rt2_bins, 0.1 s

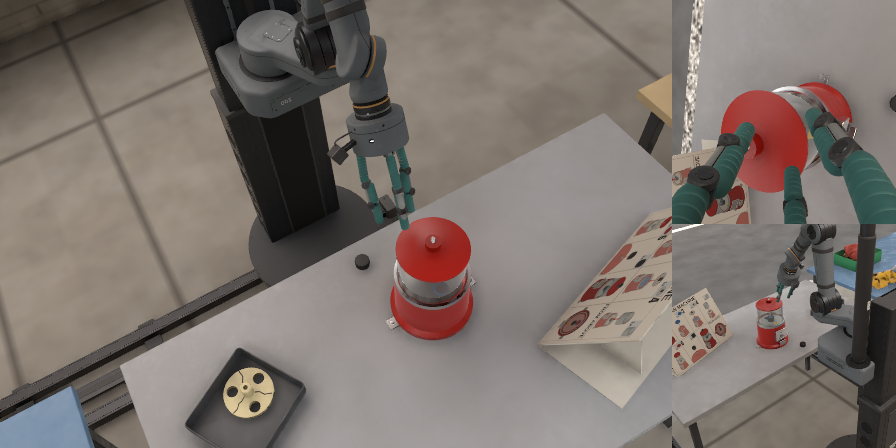R 555 18 287, 49 -9 -86, -56 -80 -23, 56. Base. Camera 1151 -306 1305, -52 18 -83, 47 87 -11

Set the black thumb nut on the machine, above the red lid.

0 114 121 118 132 149 130 144 128 128 128
